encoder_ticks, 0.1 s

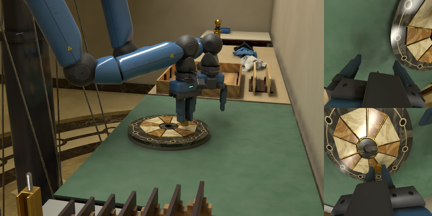R joints -38 16 90 0 -106 -109, 434 62 71, 0 0 -100, 54 84 0, 23. L joints 4 5 102 1 -107 -67, 459 242 57, -1 -1 -100, -89 -46 1, 94. Torso joints 680. Base. Camera 807 -1057 487, -36 88 -31, 93 38 1
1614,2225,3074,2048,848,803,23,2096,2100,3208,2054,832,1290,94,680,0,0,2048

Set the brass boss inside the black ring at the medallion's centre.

1575,2185,3122,2051,837,843,12,2128,2123,3180,2050,839,1257,94,680,0,0,2048
